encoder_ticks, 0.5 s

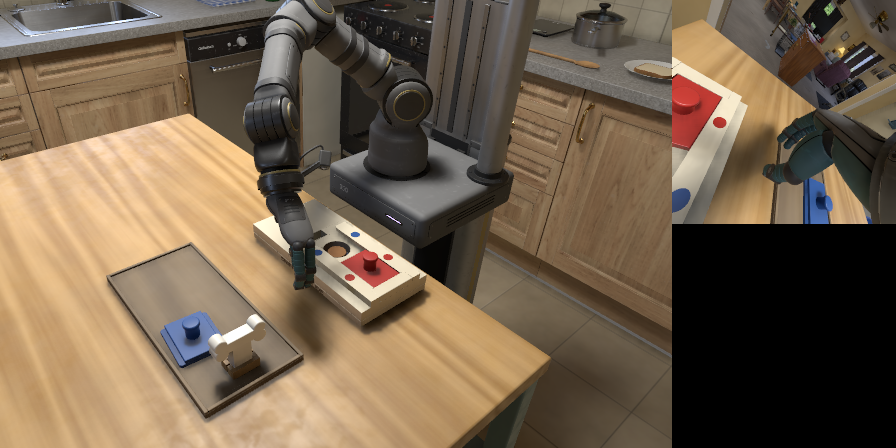R joints -147 -49 -109 95 -30 38 -29, 499 230 79, 0 0 -100, 39 92 0, 35, tips 13 15 104, 17 63 106, 3 63 105. Torso joints 541. Base. Camera 846 709 565, -54 -63 -56, -77 64 2
374,1494,812,3128,1702,2485,1714,35,13,15,104,17,63,106,3,63,105,541,0,0,2048

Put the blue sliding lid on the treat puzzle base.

200,1357,700,2745,1661,2600,1721,35,13,15,105,17,63,106,3,63,105,541,0,0,2048
